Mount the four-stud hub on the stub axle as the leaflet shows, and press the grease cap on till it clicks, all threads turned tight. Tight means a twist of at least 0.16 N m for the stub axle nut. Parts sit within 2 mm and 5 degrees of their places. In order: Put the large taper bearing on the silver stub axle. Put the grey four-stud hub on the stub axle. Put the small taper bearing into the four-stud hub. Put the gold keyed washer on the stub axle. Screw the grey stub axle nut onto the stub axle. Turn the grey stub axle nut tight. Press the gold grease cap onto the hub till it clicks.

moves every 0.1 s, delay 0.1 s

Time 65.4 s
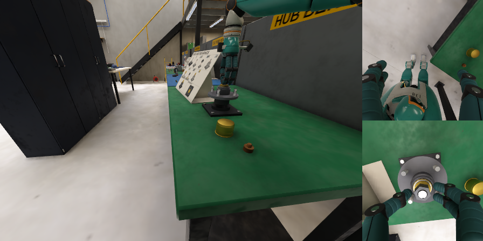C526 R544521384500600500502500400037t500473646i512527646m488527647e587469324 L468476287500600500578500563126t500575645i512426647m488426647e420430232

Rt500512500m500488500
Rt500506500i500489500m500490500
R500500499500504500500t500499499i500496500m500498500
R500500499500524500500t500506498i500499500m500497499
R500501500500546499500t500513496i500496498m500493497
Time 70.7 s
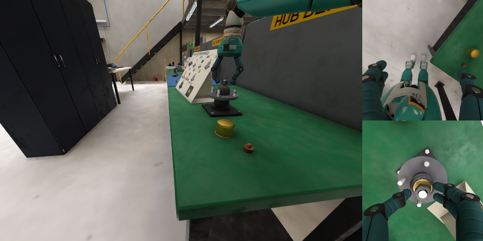C526 R544521384500600500403500524040t500470646i512528646m488527647e587468324 L468477287499600500578500563126t500575645i512426647m488426647e421430232

R500499500500442501500
R500500500500442501500
R500500500500441500500
R500500500500442500500
R500500500500442501500e500498501
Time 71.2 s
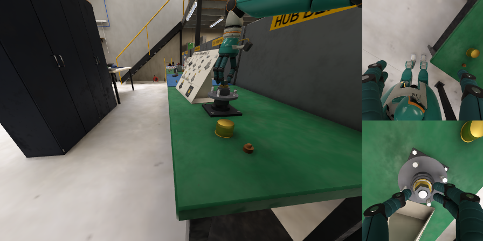C526 R543521384500600500434500425040t500470646i512528646m488527647e587469324 L468477287500600500578500563126t500575645i512426647m488426647e421430232

R500500500500442501500
R500500500500446500500
R500499500500466500500
R500500500500487500500
hold
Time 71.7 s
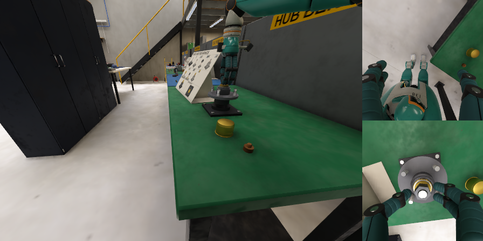C526 R544521384500600500502500400040t500470646i512528646m488527647e587468324 L468476287500600500578500563126t500575645i512426647m488426647e420430232

hold
Rt500504500i500496500m500495500
Rt500512500i500488500m500487500
Rt500512500
R500500500500505500500t500509500m500496500
R500500499500525500500t500503498i500500499m500499498
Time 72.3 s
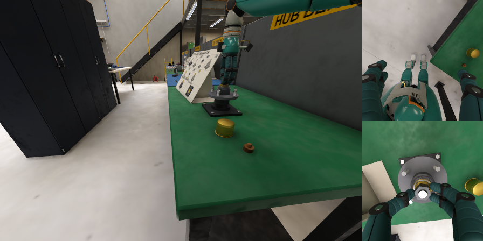C526 R544521384500600500502500400022t500479646i512518647m488518647e587468324 L468476287500600500578500563126t500575645i512426647m488426647e420430232

R500500499500546500500t500508496i500496498m500494497
R500500499500556499500t500514493i500492496m500490496
R500500499500558499500e500497500
R500500499500559500500t500515494i500491497m500491497
R500499499500559500500
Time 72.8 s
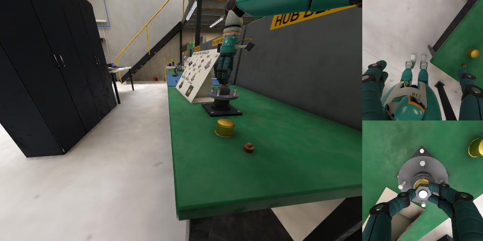C526 R544521384500600500424500436020t500480645i512517645m488516645e587468324 L468476287500600500578500563126t500575645i512426647m488426647e420430232

R500499499500558500500
R500499499500559499500
R499499499500559499500
R499499499500558500500e499497501
R499499500500558500500
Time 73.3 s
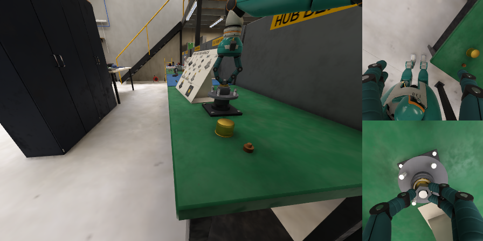C526 R544521384500600500408500538020t500480645i512518646m488516645e587468324 L468476287499600500578500563126t500575645i512426647m488426647e420430232

R499499500500559500500
R499499500500559499500
R499499500500558499500
R499499500500558499500e499497500
R500499500500558500500
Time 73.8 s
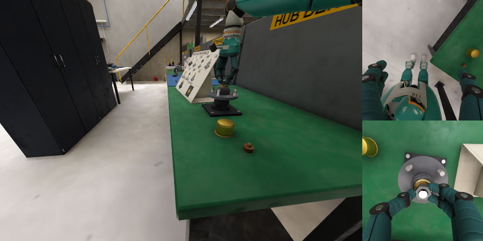C526 R544521384500600500491500600020t500480645i512517646m488516645e587468324 L468476287500600500578500563126t500575645i512426647m488426647e420430232

R500499501500558500500
R500499501500559499500
R500499501500559499500
R500499501500559500500
R500499501500558500500e500497500
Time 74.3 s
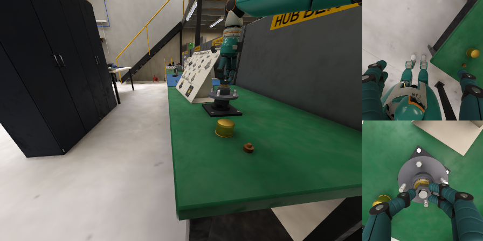C526 R543521384500600500584500554020t500480645i512517646m488516646e587468324 L468477287500600500578500563126t500575645i512426647m488426647e420430232

R501499501500558499500
R501499501500558499500
R501499500500555499500
R501499500500535500500
hold
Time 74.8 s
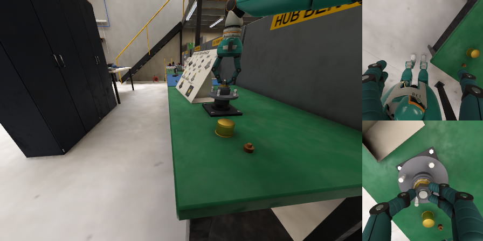C526 R546518383500600500590500457020t500480645i512518646m488516646e590464324 L472473286500600500577500564126t500575645i512426647m488426647e424426230

R501499500500502500500
hold
Rt500511496i500493498m500494498
Rt500504499i500498499m500498499
Rt500499500i500501500m500501500
Rt500498500i500502500m500502500
R501500500500496500500t500497500i500503500m500503500
R501500500500476500500t500497500i500504500m500504500
